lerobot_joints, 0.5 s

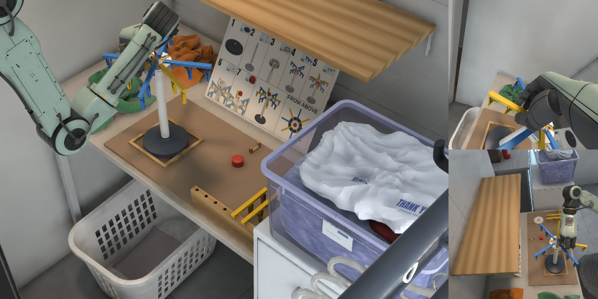R joints -17 7 117 45 -109 -57, 411 258 318, -5 10 -99, -9 99 10, 16, tips 20 39 149, 31 73 150, 9 75 149, -13 50 68. Torso joints 840. Camera 22 -1264 1437, 28 68 -68, 91 -41 -3
{"j1.pos": -17.3, "j2.pos": 6.8, "j3.pos": 117.1, "j4.pos": 45.0, "j5.pos": -108.5, "j6.pos": -56.5, "grip.pos": 14, "thumb_x.pos": 19.7, "thumb_y.pos": 39.1, "thumb_z.pos": 148.8, "index_x.pos": 31.1, "index_y.pos": 73.4, "index_z.pos": 150.2, "middle_x.pos": 9.3, "middle_y.pos": 74.5, "middle_z.pos": 149.3, "ring_x.pos": -13.2, "ring_y.pos": 50.3, "ring_z.pos": 68.0, "t1.pos": 839.9}

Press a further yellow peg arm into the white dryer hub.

{"j1.pos": -16.7, "j2.pos": 7.3, "j3.pos": 119.5, "j4.pos": 45.6, "j5.pos": -110.4, "j6.pos": -54.1, "grip.pos": 17, "thumb_x.pos": 19.7, "thumb_y.pos": 37.1, "thumb_z.pos": 148.8, "index_x.pos": 31.1, "index_y.pos": 75.7, "index_z.pos": 150.3, "middle_x.pos": 8.3, "middle_y.pos": 75.5, "middle_z.pos": 150.3, "ring_x.pos": -13.2, "ring_y.pos": 48.6, "ring_z.pos": 79.1, "t1.pos": 840.0}
